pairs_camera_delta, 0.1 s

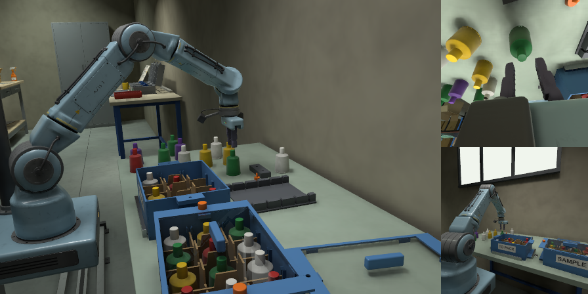R 34 -18 1235, 5 97 24, 30 22 -93, 30. Base. Camera 401, -4 -97 -25

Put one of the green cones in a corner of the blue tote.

position x=+1 y=+23 z=+5 rotation rx=+0.0 ry=+0.1 rz=+0.1
